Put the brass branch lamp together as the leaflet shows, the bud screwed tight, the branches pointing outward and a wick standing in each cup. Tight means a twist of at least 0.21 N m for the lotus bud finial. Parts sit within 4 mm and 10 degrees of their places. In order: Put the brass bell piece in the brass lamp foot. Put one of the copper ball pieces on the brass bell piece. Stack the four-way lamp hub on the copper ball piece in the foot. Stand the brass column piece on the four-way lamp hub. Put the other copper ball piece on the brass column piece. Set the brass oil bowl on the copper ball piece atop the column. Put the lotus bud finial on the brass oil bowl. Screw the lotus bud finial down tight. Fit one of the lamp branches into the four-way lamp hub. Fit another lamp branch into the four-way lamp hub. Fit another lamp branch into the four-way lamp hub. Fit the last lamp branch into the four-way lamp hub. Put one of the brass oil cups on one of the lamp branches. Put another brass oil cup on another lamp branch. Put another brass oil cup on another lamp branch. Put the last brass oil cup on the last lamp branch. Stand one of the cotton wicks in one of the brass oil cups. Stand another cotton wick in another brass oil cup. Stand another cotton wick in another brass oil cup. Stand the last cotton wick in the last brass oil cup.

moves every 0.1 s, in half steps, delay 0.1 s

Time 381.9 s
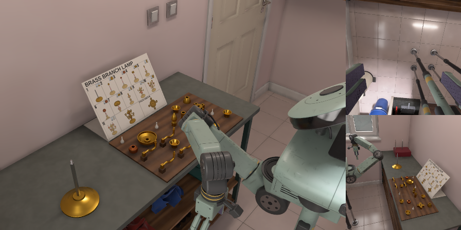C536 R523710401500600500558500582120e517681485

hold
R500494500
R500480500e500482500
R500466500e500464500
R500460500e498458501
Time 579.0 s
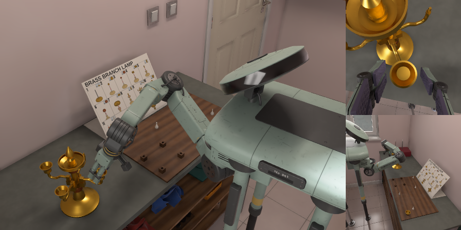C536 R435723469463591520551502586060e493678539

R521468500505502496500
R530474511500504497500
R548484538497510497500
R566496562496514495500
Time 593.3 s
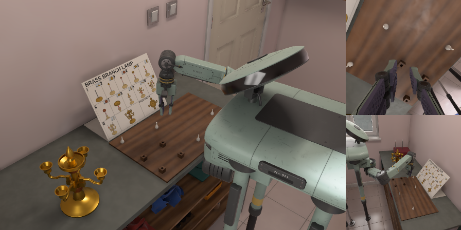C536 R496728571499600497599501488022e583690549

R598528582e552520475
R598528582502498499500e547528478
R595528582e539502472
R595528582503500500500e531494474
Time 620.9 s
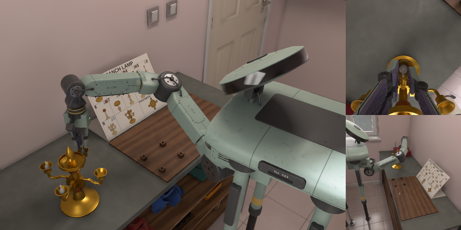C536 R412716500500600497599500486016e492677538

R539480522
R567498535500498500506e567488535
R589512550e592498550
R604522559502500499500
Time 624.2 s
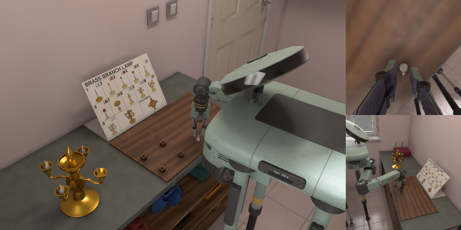C536 R529758566500600500599500489022e612704529

R500512500
hold
hold
R500500500502500499478
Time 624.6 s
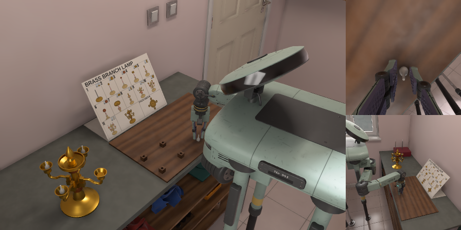C536 R529761566500600500599500489022e612705529

hold
R500500500500500500500
hold
hold
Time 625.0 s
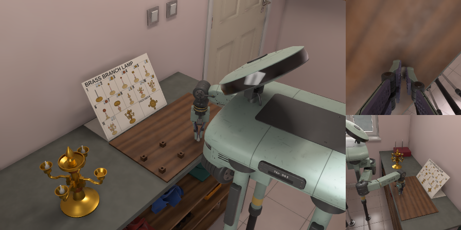C536 R529761566500600500599500489005e612705529

hold
hold
hold
hold
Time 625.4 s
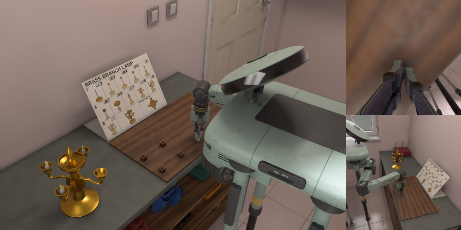C536 R529761566500600500599500489004e612705529

hold
R500486500
R496472495
R482462481
R465460464
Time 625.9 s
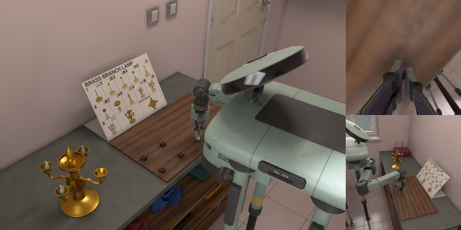C536 R529757565500600500599500489004e611702530

R444456446
R428454430
R419456422498502501500
R415458417e437444537
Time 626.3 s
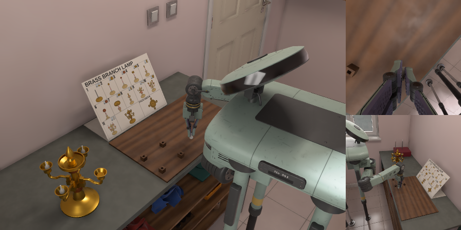C536 R516747552500600501599500489004e602693536

R416462419
R414462416e415466551
R415462417497502500500e403482558
R414462416e387492561
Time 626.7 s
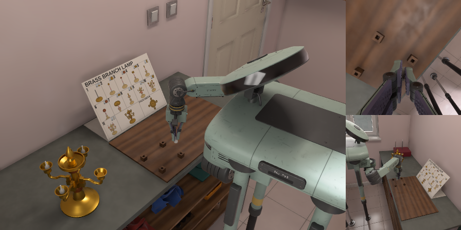C536 R497738534500600501599500488004e584684546

R412462417e381482548
R412460417e372482540
R414460416e364486531
R414462416500502503500e359488519
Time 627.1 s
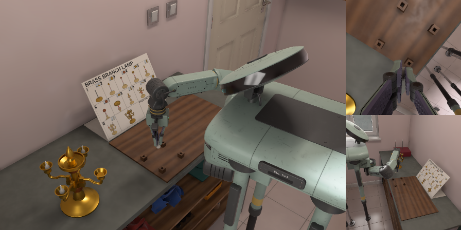C536 R479729516501600500599499487004e556680555

R414462416e356494509
R414462416e362486491
R412462417e361490478
R412462417e368488465
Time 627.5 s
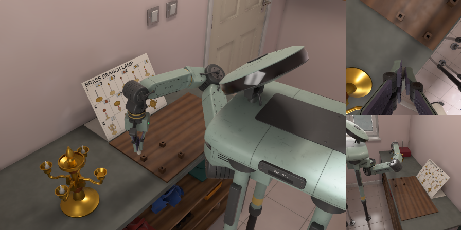C536 R461721497500600500599500487004e524677553

R415464417e373498458
R415468417498502501500e378496448
R423480427e404488445
R433490436e426486447
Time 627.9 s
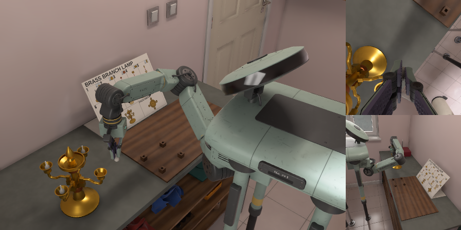C536 R442714479501600500599499486004e499675541

R457504458
R475514479
R489512493
R496506498
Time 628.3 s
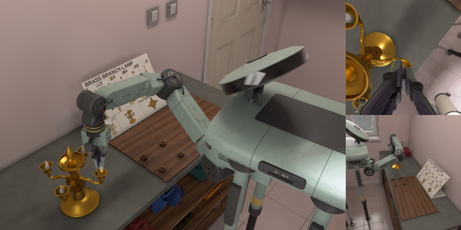C536 R434715471500600500599500486004e492675536

hold
hold
R497512503503500500500
R494522502
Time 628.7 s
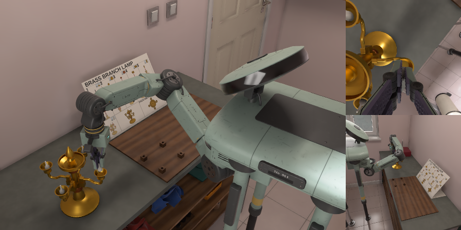C536 R433716471500600500599500486004e492675536

R496526501
R499524498
R500516500
hold
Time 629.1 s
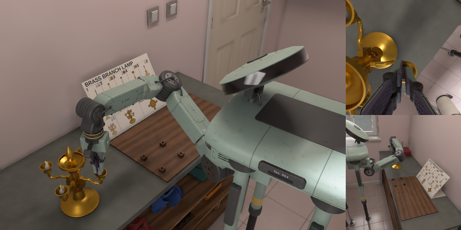C536 R433721471500600501599500486004e491677537

hold
hold
R500500500502500499510
hold
hold
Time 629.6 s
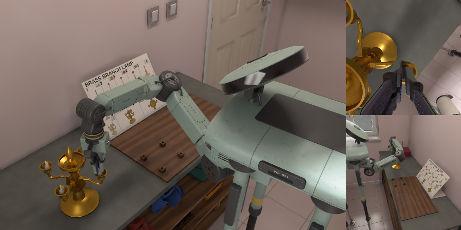C536 R433721471500600501599500486009e491677537

hold
hold
hold
R500484500
R506466500
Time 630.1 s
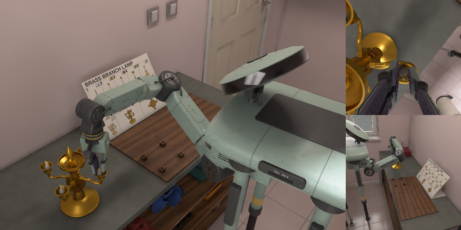C536 R433720471500600501599500486016e491676536

R527454501
R555450503498500501540e529492515
R586452506498502501540e546496529
R606460508499500498540
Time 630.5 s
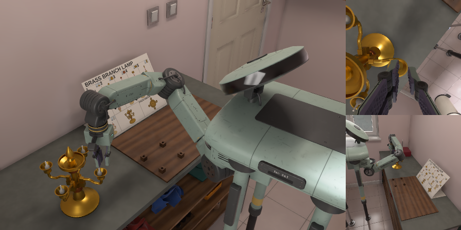C536 R442710471499600501599501486018e498674540

R609470508499500498540
R600478507499500498540
R573486506500500497540
R547492503500500497540
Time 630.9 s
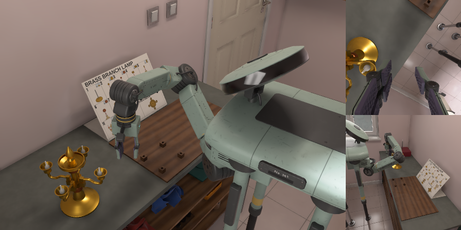C536 R463704473498600500599502485050e510673546

R524498501500500497535
hold
hold
hold
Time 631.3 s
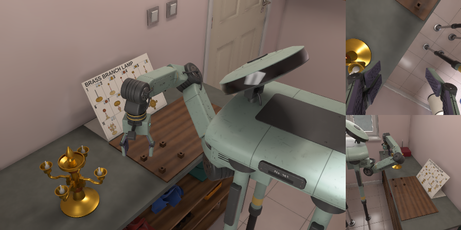C536 R468703473499600500599501486086e511673546

R486496493499500498460
R469490482499500498460
R445484468500500500460
R423478458501500502460e428488451
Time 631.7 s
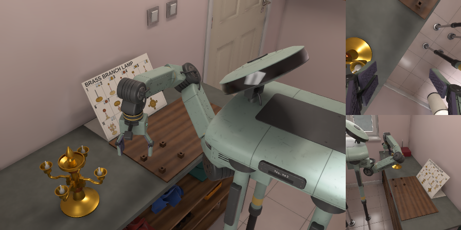C536 R463702471500600500599500486083e506670542

R407474448501500502460e407498440
R394472440500500500460e410490424
R388470438498500501460e419482414
R390470441500500503500
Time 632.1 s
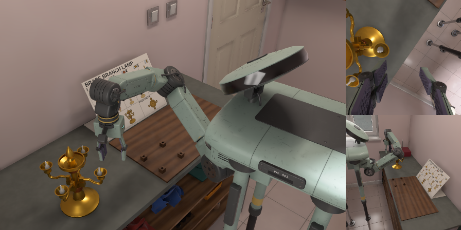C536 R442696459501600500599499485048e487668525

R402474452
R412480461
R436488483
R465498508
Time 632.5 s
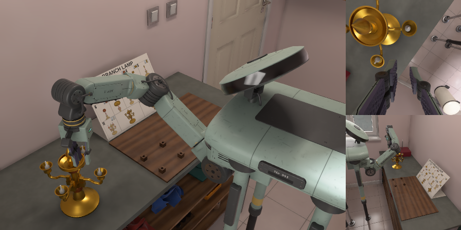C536 R422691449501600500599499485022e476667509

R497508534
R525520555
R548538572
R557554577
